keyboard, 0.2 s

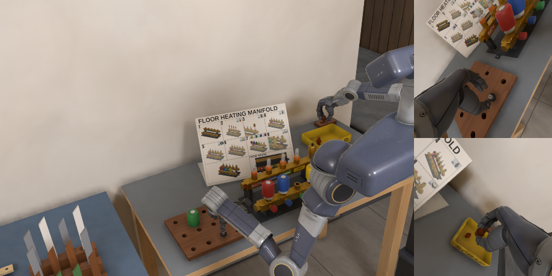R 473 958 1744, -1 99 17, -52 -15 84, 17, tips 16 30 124, 24 63 126, 6 61 125, -10 43 56, -22 42 51. L -14 1070 1192, -1 100 0, -5 0 -100, 27, tips 15 -26 124, 24 -68 125, 6 -68 125, -10 -40 66, -22 -39 60. Base. Camera 1129, -3 51 86, 100 7 0

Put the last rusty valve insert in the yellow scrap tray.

R> d20 f22 w38 i2 e3 x15
